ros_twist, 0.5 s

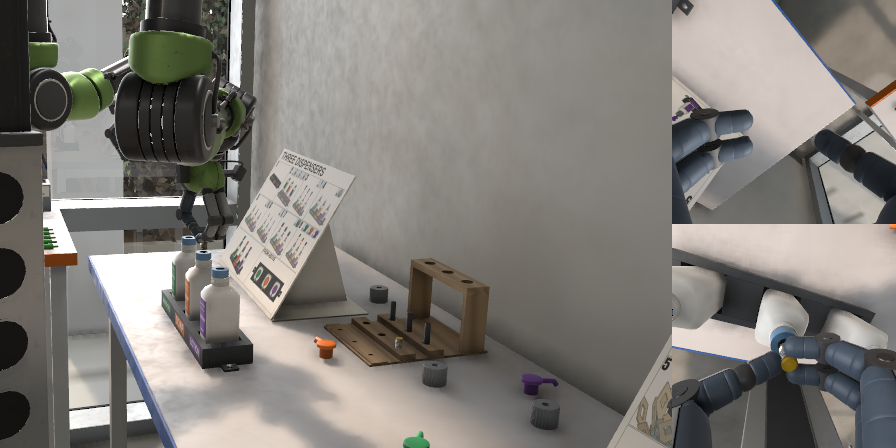R 267 2 158, -2 -9 -100, 2 -100 9, 1, tips 0 -9 129, 12 9 131, -12 9 130. L 367 385 242, 0 0 -100, -34 94 0, 45, tips 0 32 130, 12 -31 131, -12 -31 131. Base. Camera -479 -1051 464, 69 69 -20, 71 -70 5

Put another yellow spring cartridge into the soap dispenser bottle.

right_twist: {linear: {x: 0.000, y: 0.001, z: -0.020}, angular: {x: 0.00, y: 0.00, z: 0.00}}
right_gripper: {position: 0.000}
right_thumb: {thumb_x: 0.000, thumb_y: 0.000, thumb_z: 0.000}
right_index: {index_x: 0.000, index_y: 0.000, index_z: 0.000}
right_middle: {middle_x: 0.000, middle_y: 0.000, middle_z: 0.000}
left_twist: {linear: {x: 0.000, y: 0.000, z: 0.000}, angular: {x: 0.00, y: 0.00, z: 0.00}}
left_gripper: {position: 0.045}
left_thumb: {thumb_x: 0.000, thumb_y: 0.000, thumb_z: 0.000}
left_index: {index_x: 0.000, index_y: 0.000, index_z: 0.000}
left_middle: {middle_x: 0.000, middle_y: 0.000, middle_z: 0.000}
cmd_vel: {linear: {x: 0.000, y: 0.000}, angular: {z: 0.000}}
